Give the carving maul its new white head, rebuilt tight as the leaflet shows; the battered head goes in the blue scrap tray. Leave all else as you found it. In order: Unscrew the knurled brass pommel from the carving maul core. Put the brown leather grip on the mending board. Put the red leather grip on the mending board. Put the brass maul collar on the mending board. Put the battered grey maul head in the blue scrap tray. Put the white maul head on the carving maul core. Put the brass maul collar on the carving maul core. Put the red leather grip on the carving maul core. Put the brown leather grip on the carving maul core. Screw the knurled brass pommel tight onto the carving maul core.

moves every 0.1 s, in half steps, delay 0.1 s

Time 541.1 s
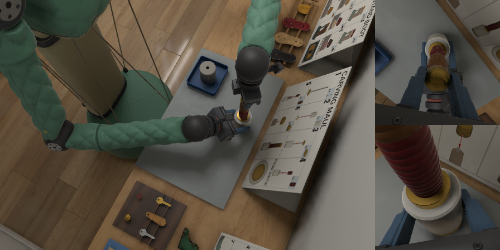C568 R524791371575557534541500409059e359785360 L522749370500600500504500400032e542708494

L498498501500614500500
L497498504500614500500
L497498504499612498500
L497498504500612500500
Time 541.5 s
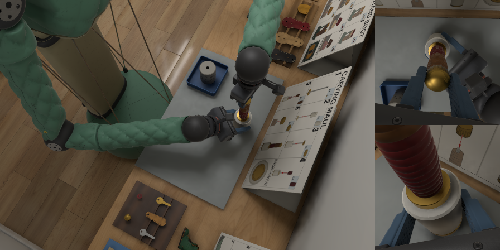C568 R524791371575557534541500409059e359785360 L522749370500600500430500429032e545700494

L499498503500614500500
L499498503500612500500
L499498503500610500500
L499498503500612500500
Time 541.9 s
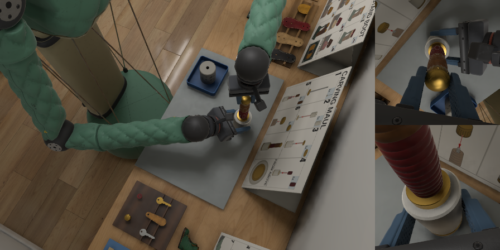C568 R524791371575557534541500409059e359785360 L522749370500600500400500504032e547693494

L499498503500612500500
L497498504500610500500
L497498504500614500500
L499498503500614500500
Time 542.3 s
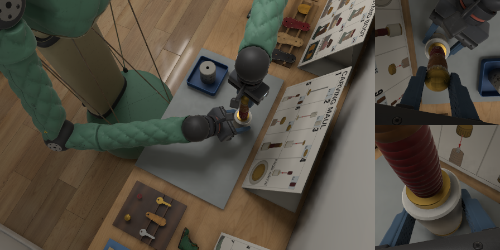C568 R524791371575557534541500409059e359785360 L522749370500600500435500576032e548687494

L499498503500612500500
L498498501500610500500
L496498502500614500500
L497498504500612500500
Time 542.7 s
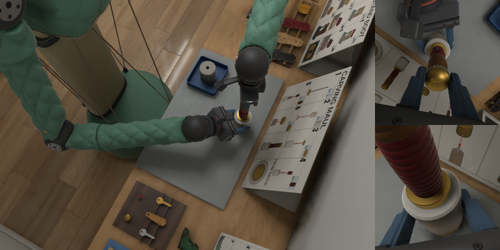C568 R524791371575557534541500409059e359785360 L522749370500600500511500599032e549681493

L499498503500614500500
L499498503500614500500
L499498503500612500500
L497498504500606500500
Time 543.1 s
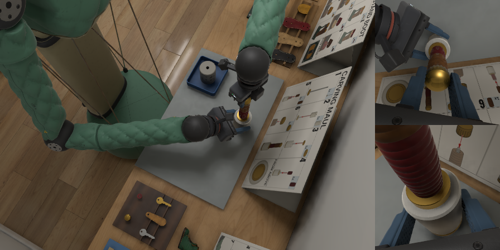C568 R524791371575557534541500409059e359785360 L522749370500600500581500559032e550677492

L497498504500568500500
L499498503500526500500
L498498501500504500500
hold
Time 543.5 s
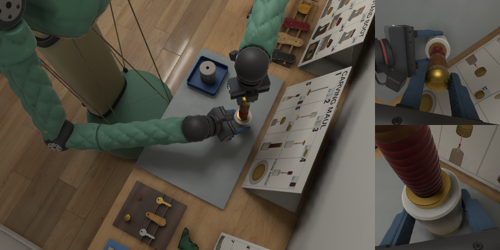C568 R524791371575557534541500409059e359785360 L522749370500600500598500521032e550674492

L497496504500498500510
L499498503498500501509
hold
L499496503500500500500
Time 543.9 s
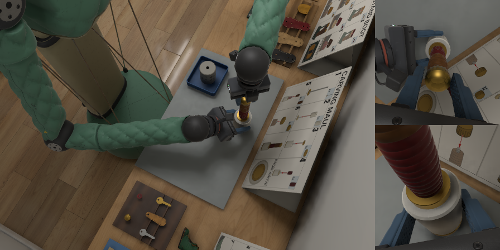C568 R524791371575557534541500409059e359785360 L522749370500600500598500521042e550674492

hold
hold
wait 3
L497498504500454500500
L496498502500408500500
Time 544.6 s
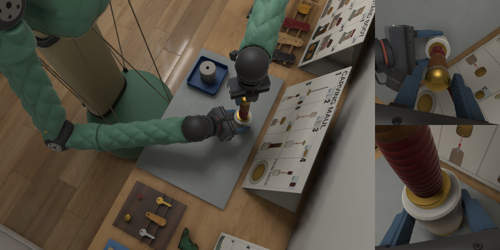C568 R524791371575557534541500409059e359785360 L522749370500600500598500522041e550674492

L499498503500388500500e496520497
L499498503500386500500
L499496503499388498500
L496496502499388498500
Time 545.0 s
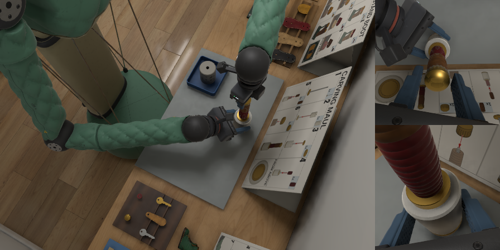C568 R524791371575557534541500409059e359785360 L522749370500600500557500582041e550677492

L499496503500388500500
L499500503498388501500
L499498503498386501500
L497498504500388500500
